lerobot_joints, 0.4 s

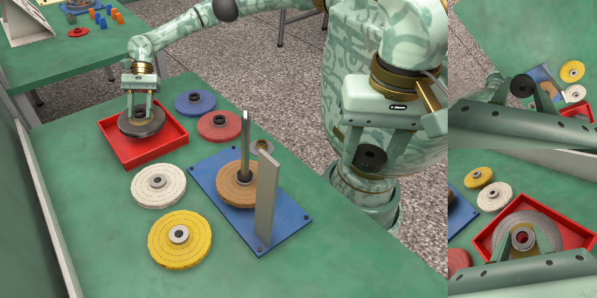R joints 70 53 -74 55 -70 69 -102, 609 -364 89, 33 65 -69, 89 -46 0, 45. L joints 155 55 -122 131 155 -102 155, 342 234 346, -1 0 -100, 85 -52 -1, 45. Torso joints 293. Base. Camera 642 450 675, -25 -67 -70, -92 38 -4
{"right_j1.pos": 70.0, "right_j2.pos": 53.2, "right_j3.pos": -74.3, "right_j4.pos": 55.3, "right_j5.pos": -69.6, "right_j6.pos": 68.5, "right_j7.pos": -101.8, "right_grip.pos": 41, "left_j1.pos": 155.2, "left_j2.pos": 55.5, "left_j3.pos": -122.3, "left_j4.pos": 131.0, "left_j5.pos": 155.1, "left_j6.pos": -102.2, "left_j7.pos": 155.3, "left_grip.pos": 41, "t1.pos": 293.4, "forward.pos": 0.0, "left.pos": 0.0, "turn_left.pos": 0.0}

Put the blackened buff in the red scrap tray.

{"right_j1.pos": 65.9, "right_j2.pos": 47.8, "right_j3.pos": -73.2, "right_j4.pos": 45.9, "right_j5.pos": -67.5, "right_j6.pos": 68.6, "right_j7.pos": -109.3, "right_grip.pos": 32, "left_j1.pos": 155.3, "left_j2.pos": 55.5, "left_j3.pos": -122.3, "left_j4.pos": 131.0, "left_j5.pos": 155.2, "left_j6.pos": -102.3, "left_j7.pos": 155.3, "left_grip.pos": 32, "t1.pos": 293.4, "forward.pos": 0.0, "left.pos": 0.1, "turn_left.pos": 0.0}
